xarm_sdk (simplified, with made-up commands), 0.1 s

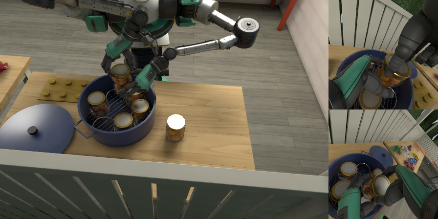R 426 -108 241, 0 1 -100, 27 -96 -1, 66, tips 16 6 124, 24 88 125, 6 87 126, -10 43 56, -22 42 51. L 436 -104 168, -22 -82 -53, -97 26 1, 87, tips 15 5 124, 24 -98 126, 7 -98 126, -10 -40 66, -21 -39 57. Base. Camera 1079 -38 854, -58 9 -81, 13 99 2
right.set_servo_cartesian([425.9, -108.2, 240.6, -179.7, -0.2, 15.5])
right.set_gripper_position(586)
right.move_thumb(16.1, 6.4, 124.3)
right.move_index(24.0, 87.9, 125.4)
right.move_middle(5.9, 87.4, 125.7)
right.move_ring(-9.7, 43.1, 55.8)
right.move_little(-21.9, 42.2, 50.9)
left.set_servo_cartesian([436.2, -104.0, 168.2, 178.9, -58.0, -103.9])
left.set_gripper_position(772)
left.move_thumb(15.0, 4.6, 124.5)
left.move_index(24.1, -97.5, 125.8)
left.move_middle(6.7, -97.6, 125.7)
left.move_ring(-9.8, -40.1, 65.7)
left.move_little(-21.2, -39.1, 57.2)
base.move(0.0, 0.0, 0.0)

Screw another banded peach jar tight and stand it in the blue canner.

right.set_servo_cartesian([431.4, -113.5, 244.1, -179.7, -0.2, 19.8])
right.set_gripper_position(451)
right.move_thumb(16.2, 38.4, 119.3)
right.move_index(22.1, 70.5, 124.4)
right.move_middle(6.2, 72.3, 122.9)
right.move_ring(-9.9, 42.8, 56.3)
right.move_little(-21.6, 42.3, 51.0)
left.set_servo_cartesian([438.4, -95.0, 170.4, 179.0, -58.0, -104.0])
left.set_gripper_position(761)
left.move_thumb(15.5, 3.4, 124.6)
left.move_index(24.0, -98.1, 125.8)
left.move_middle(6.7, -97.4, 125.7)
left.move_ring(-9.8, -40.5, 65.1)
left.move_little(-21.3, -39.0, 58.8)
base.move(0.1, 0.1, 0.0)
